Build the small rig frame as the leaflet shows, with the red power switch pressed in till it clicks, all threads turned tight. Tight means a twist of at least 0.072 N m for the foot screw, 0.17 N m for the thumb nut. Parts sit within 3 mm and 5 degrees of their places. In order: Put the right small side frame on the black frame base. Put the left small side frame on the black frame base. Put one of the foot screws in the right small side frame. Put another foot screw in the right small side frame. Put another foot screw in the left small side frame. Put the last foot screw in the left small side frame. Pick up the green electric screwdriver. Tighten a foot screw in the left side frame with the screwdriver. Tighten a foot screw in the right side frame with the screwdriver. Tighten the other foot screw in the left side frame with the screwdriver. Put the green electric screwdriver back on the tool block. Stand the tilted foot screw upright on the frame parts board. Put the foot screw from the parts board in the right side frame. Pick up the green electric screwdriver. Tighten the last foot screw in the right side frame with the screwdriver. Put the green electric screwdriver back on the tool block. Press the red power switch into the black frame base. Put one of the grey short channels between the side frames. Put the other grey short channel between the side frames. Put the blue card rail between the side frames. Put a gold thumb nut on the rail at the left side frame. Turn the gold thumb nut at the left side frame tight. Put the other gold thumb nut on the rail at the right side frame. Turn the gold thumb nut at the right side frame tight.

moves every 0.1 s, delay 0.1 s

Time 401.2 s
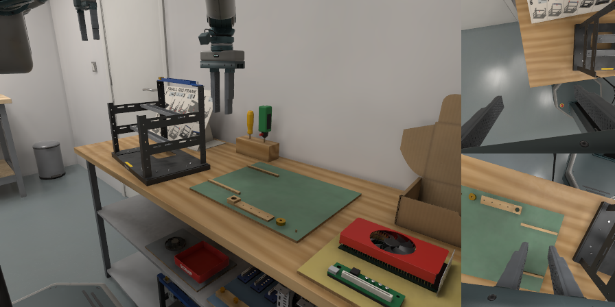C518 R495537469499600500420499560036e484442390 L343477607500600500570500429128e263438608

R535540446500482500500
R536540447500482500500
R536541447500481499500
R536541447500481499500
R535541446500481499500
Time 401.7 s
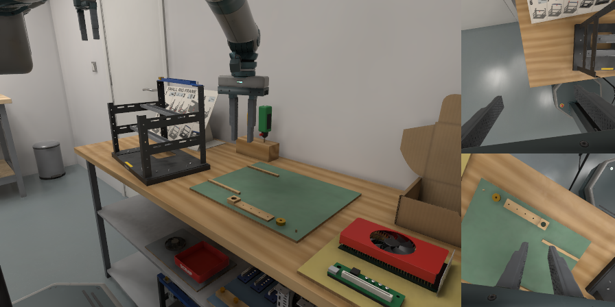C518 R509553449499600500408499539036e480452377 L343476607500600500570500429128e263439608

R535540446500482499500
R535540447500482499500
R535540447500482499500
R535540448500483499500
R532541452500485499500
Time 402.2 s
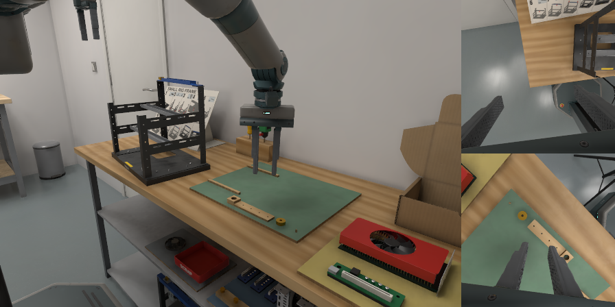C518 R523570428499600500401499515036e477457372 L343476607500600500570500429128e263439608

R525544462500489499500
R517544474
R509533486
hold
hold
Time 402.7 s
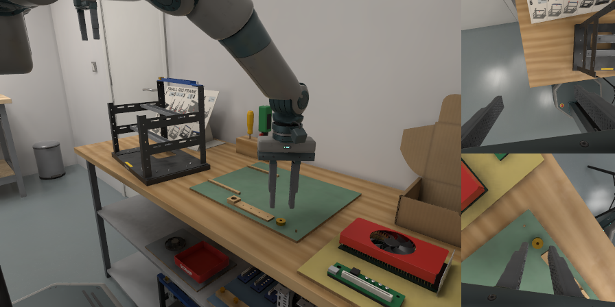C518 R532586416499600500400499503036e479465376 L343476607500600500570500429128e263439608

hold
hold
hold
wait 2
R499499501
R498498502
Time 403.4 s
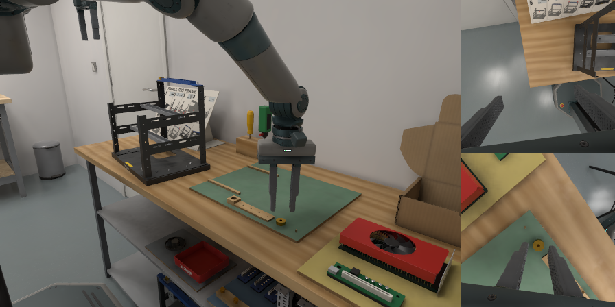C518 R532587416500600500400500503036e479465377 L343476607500600500570500429128e263439608

hold
hold
hold
hold
R499510500
R498520500
